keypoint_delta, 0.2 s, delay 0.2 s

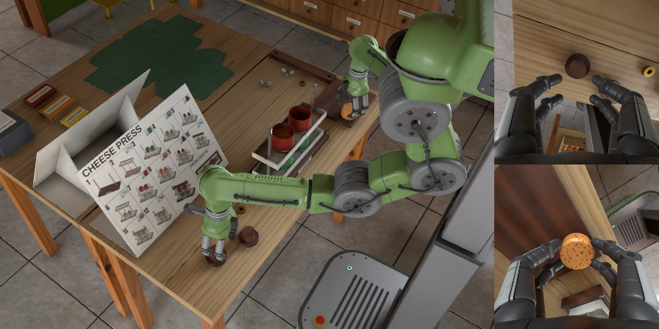R 358 1160 1237, 0 100 1, 41 0 -91, 42, tips 18 -29 147, 18 29 147, -18 29 147, -18 -29 147. L -67 1115 672, 0 100 0, 35 0 94, 44, tips 18 30 147, 18 -30 146, -18 -30 146, -18 30 146. Base. Camera 1203, 0 76 65, 100 0 0

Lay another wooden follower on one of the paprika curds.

R499496499508499484493499517t500507497i500488496m500489496r500512496 L500500500501500505498500497i500499500m500500500r500500500 B500500500
